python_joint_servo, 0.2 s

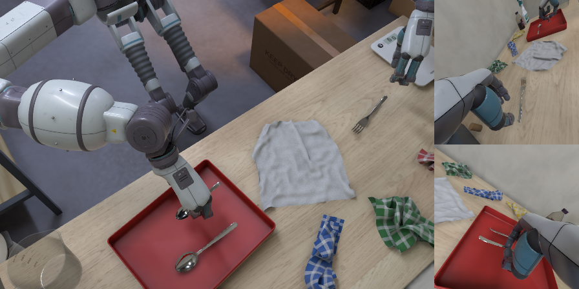R joints 147 66 -108 113 69 -64 54, 763 -324 919, 0 0 -100, 100 -2 0, 0, tips 24 47 133, 28 68 135, 9 55 79. L joints 124 66 -73 97 99 -68 -14, 780 352 977, 1 0 -100, -71 70 -1, 34, tips 21 -31 153, 29 -85 155, 6 -85 155. Torso joints 278. Base. Camera 1067 -472 1790, -41 29 -87, 58 81 0
right.servo_j([2.568, 1.152, -1.891, 1.979, 1.197, -1.109, 0.951])
right.gripper.move(0.000)
right.move_thumb(0.024, 0.047, 0.133)
right.move_index(0.028, 0.068, 0.135)
right.move_middle(0.009, 0.055, 0.079)
left.servo_j([2.164, 1.155, -1.280, 1.692, 1.734, -1.190, -0.252])
left.gripper.move(0.034)
left.move_thumb(0.021, -0.031, 0.153)
left.move_index(0.029, -0.085, 0.155)
left.move_middle(0.006, -0.085, 0.155)
torso.move(0.278)
base.move(0.000, 0.000, 0.000)

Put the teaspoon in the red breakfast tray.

right.servo_j([2.556, 1.183, -1.889, 1.986, 1.186, -1.102, 0.940])
right.move_thumb(0.025, 0.051, 0.131)
right.move_index(0.028, 0.064, 0.133)
